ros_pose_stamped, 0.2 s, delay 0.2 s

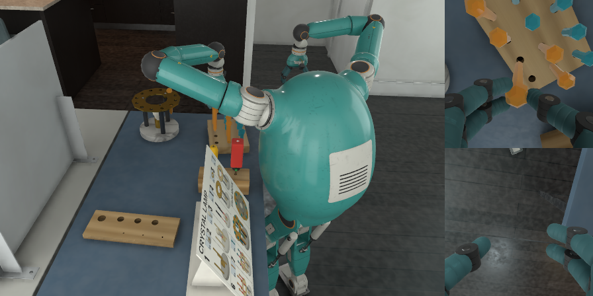R 361 -199 217, 0 0 -100, 34 94 0, 58, tips 0 -38 145, 12 37 147, -12 36 147. L 376 193 196, 1 0 -100, -84 -54 -1, 13, tips 0 15 144, 12 -14 145, -12 -16 146. Base. Camera -766 768 933, 70 -38 -60, -46 -89 2
right_pose: {position: {x: 0.3607, y: -0.1989, z: 0.2170}, orientation: {x: -0.172, y: -0.985, z: -0.001, w: 0.001}}
right_gripper: {position: 0.0575}
right_thumb: {thumb_x: 0.0000, thumb_y: -0.0380, thumb_z: 0.1452}
right_index: {index_x: 0.0115, index_y: 0.0369, index_z: 0.1468}
right_middle: {middle_x: -0.0115, middle_y: 0.0364, middle_z: 0.1468}
left_pose: {position: {x: 0.3762, y: 0.1935, z: 0.1961}, orientation: {x: -0.877, y: 0.481, z: -0.004, w: 0.002}}
left_gripper: {position: 0.0132}
left_thumb: {thumb_x: 0.0000, thumb_y: 0.0152, thumb_z: 0.1438}
left_index: {index_x: 0.0115, index_y: -0.0143, index_z: 0.1452}
left_middle: {middle_x: -0.0115, middle_y: -0.0160, middle_z: 0.1459}
base: {forward: 0.0000, left: 0.0000, turn_left: 0.000}

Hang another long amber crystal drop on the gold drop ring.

right_pose: {position: {x: 0.3606, y: -0.1987, z: 0.2164}, orientation: {x: -0.172, y: -0.985, z: -0.001, w: 0.001}}
right_gripper: {position: 0.0580}
right_thumb: {thumb_x: 0.0000, thumb_y: -0.0379, thumb_z: 0.1452}
right_middle: {middle_x: -0.0115, middle_y: 0.0367, middle_z: 0.1468}
left_pose: {position: {x: 0.4105, y: 0.2510, z: 0.2815}, orientation: {x: -0.881, y: 0.473, z: 0.000, w: 0.002}}
left_gripper: {position: 0.0000}
left_thumb: {thumb_x: 0.0000, thumb_y: -0.0066, thumb_z: 0.1328}
left_index: {index_x: 0.0115, index_y: 0.0017, index_z: 0.1391}
left_middle: {middle_x: -0.0115, middle_y: 0.0038, middle_z: 0.1379}
base: {forward: -0.0001, left: 0.0000, turn_left: 0.000}
